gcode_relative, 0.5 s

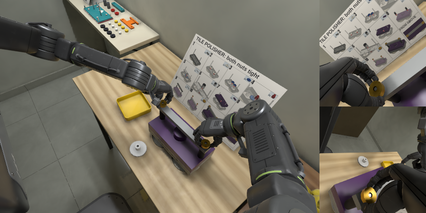R 506 -99 171, 2 -1 -100, -49 87 -2, 26, tips 12 20 104, 21 59 105, 6 58 105, -8 35 48, -18 35 43. L 497 114 171, -3 0 -100, -100 -7 3, 27, tips 12 -19 105, 20 -59 106, 6 -58 106, -9 -35 49, -19 -34 45. Base. Camera 213 -239 724, 38 49 -79, 80 -60 0

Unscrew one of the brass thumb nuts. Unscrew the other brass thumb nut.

T1 G91 G1 X-0.8 Y-0.3 Z-0.8 A0.8 B0.4 C-52.4 S36.4
T1 M100 (thumb) -0.1 -4.3 -0.2
T1 M100 (index) 0.3 6.2 0.2
T1 M100 (middle) 0.1 5.0 0.0
T1 M100 (ring) 0.3 -1.6 5.0
T1 M100 (little) -0.4 -2.1 5.0
T2 G91 G1 X-1.1 Y0.8 Z-0.1 A-2.2 B-0.6 C-52.9 S38.0
T2 M100 (thumb) -0.1 3.9 0.1
T2 M100 (index) 0.1 -3.7 0.1
T2 M100 (middle) -0.1 -6.4 0.3
T2 M100 (ring) 0.1 2.0 3.0
T2 M100 (little) -0.2 0.0 0.9
